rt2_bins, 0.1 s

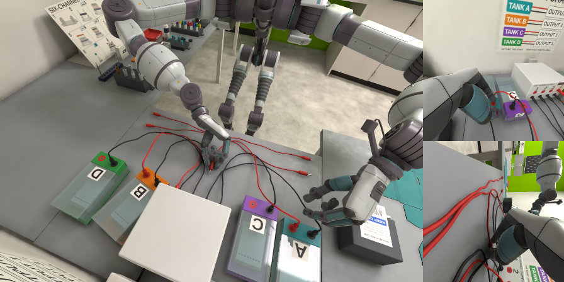R 799 2 18, 81 12 -58, -11 99 6, 5, tips 21 40 153, 24 76 155, 9 55 93. L 905 300 141, 4 -57 -82, -100 -8 1, 5, tips 21 -40 153, 24 -76 155, 8 -54 93. Base. Camera 1173 101 632, -60 -17 -78, -33 94 4

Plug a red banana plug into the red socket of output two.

0 128 128 128 128 128 128 243 128 128 128 128 128 128 128 128 128 128 128 128 128 128 128 243 128 128 128 128 128 128 128 128 128 128 128 128
